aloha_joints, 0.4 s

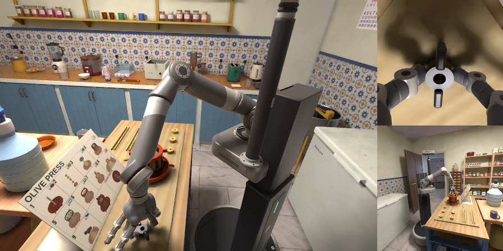R joints -53 59 48 98 -72 58 21, 88 578 42, 0 3 -100, 0 100 3, 31, tips 0 -29 175, 30 118 162, 0 25 177, -30 119 162. Torso joints 809. Base. Camera -355 738 758, 66 -56 -49, -63 -77 3
[-0.919, 1.030, 0.839, 1.702, -1.259, 1.006, 0.360, 0.20, 0.000, -0.029, 0.175, 0.030, 0.118, 0.162, 0.000, 0.025, 0.177, -0.030, 0.119, 0.162, 0.809, 0.000, 0.000, 0.000]

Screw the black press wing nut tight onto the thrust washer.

[-0.779, 0.926, 0.920, 1.791, -1.224, 1.052, 0.245, 0.11, 0.000, -0.010, 0.169, 0.030, 0.106, 0.171, 0.000, -0.003, 0.167, -0.030, 0.106, 0.170, 0.808, 0.000, 0.000, 0.000]
